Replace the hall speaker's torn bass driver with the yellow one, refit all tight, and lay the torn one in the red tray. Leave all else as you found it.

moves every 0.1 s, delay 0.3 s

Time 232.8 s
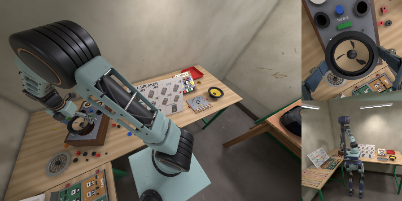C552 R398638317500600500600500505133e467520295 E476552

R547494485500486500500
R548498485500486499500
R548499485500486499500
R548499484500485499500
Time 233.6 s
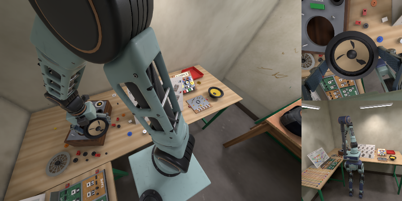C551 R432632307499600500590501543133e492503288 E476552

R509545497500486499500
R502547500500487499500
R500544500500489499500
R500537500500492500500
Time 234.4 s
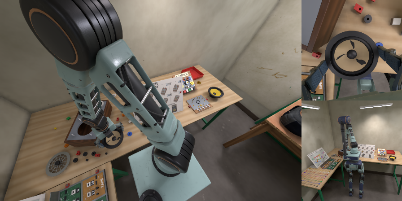C551 R445663303500600499569500572133e480511296 E476552

hold
hold
R500499500
hold
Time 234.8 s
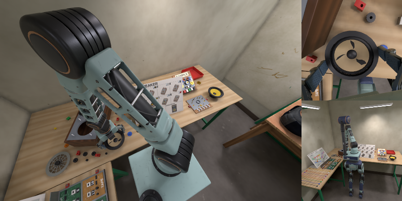C551 R445670303500600499569500572133e473517298 E476552

R500501500500500500510
hold
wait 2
R501495500
R500488500
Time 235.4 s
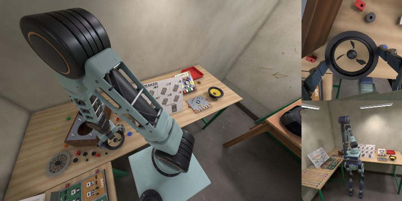C551 R445670303500600499569500572135e472517298 E476552

R502478501
R505469504500501500500
R513464510500503500500
R524463517500504500500
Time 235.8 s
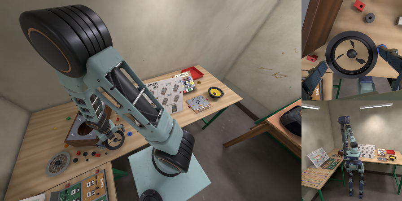C551 R445669303500600500569500572138e474515297 E476552

R532466524500505500500
R536471527500506499500
R538474529499506499500
R540477529499505499500
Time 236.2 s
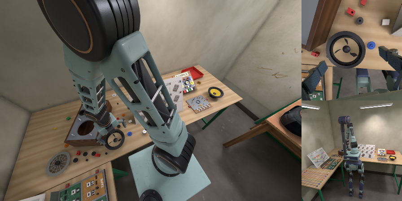C551 R451653307499600500572500570138e490505295 E476552

R543480528500505499500
R544483527501506499500
R546486527501506499500
R547489526500506499500
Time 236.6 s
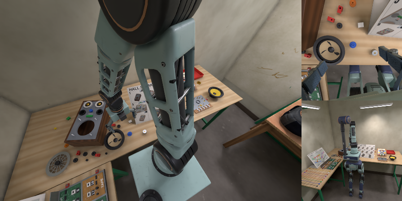C551 R467641320499600499577501563138e507499291 E476552

R548492524500506499500
R549495523500506499500
R551498521500505499500
R552500522501505498500
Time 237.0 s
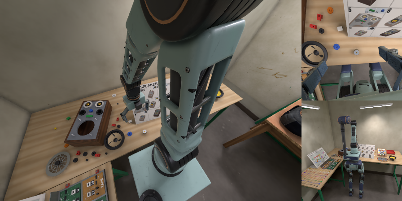C551 R487635331499600499583501556138e517496286 E476552

R551502521501506498500
R552503520501506499500
R552505518500506499500
R553506518500506498500
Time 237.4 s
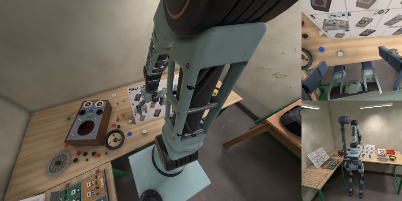C551 R508633341499600499587501550138e521496286 E476552

R552508517500505498500
R551509516501505499500
R553510516501506499500
R552509516501506499500
